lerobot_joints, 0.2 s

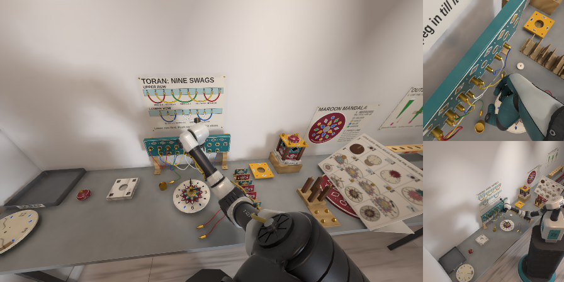R joints 31 25 94 16 -106 126, 551 -401 204, 61 36 -71, -30 -72 -63, 12, tips 18 28 107, 18 66 108, 6 44 74, -10 40 66, -22 40 58. Torso joints 417. Base. Head -45 35. Camera 57 -67 717, 58 -58 -58, -71 -71 0
{"j1.pos": 30.8, "j2.pos": 24.6, "j3.pos": 94.5, "j4.pos": 16.2, "j5.pos": -106.4, "j6.pos": 126.2, "grip.pos": 12, "thumb_x.pos": 17.7, "thumb_y.pos": 27.8, "thumb_z.pos": 106.6, "index_x.pos": 17.5, "index_y.pos": 65.9, "index_z.pos": 108.0, "middle_x.pos": 6.3, "middle_y.pos": 43.5, "middle_z.pos": 74.0, "ring_x.pos": -10.0, "ring_y.pos": 40.1, "ring_z.pos": 66.0, "little_x.pos": -21.9, "little_y.pos": 39.9, "little_z.pos": 58.4, "t1.pos": 417.5, "forward.pos": 0.0, "left.pos": 0.0, "turn_left.pos": 0.0, "pan.pos": -44.9, "tilt.pos": 35.0}

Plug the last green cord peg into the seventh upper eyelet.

{"j1.pos": 27.5, "j2.pos": 22.5, "j3.pos": 97.0, "j4.pos": 15.0, "j5.pos": -102.9, "j6.pos": 113.1, "grip.pos": 12, "thumb_x.pos": 17.7, "thumb_y.pos": 28.4, "thumb_z.pos": 107.3, "index_x.pos": 17.5, "index_y.pos": 65.6, "index_z.pos": 108.0, "middle_x.pos": 6.3, "middle_y.pos": 43.6, "middle_z.pos": 74.2, "ring_x.pos": -10.2, "ring_y.pos": 40.2, "ring_z.pos": 65.6, "little_x.pos": -21.7, "little_y.pos": 40.0, "little_z.pos": 58.7, "t1.pos": 417.5, "forward.pos": 0.0, "left.pos": 0.0, "turn_left.pos": 0.0, "pan.pos": -44.9, "tilt.pos": 35.0}
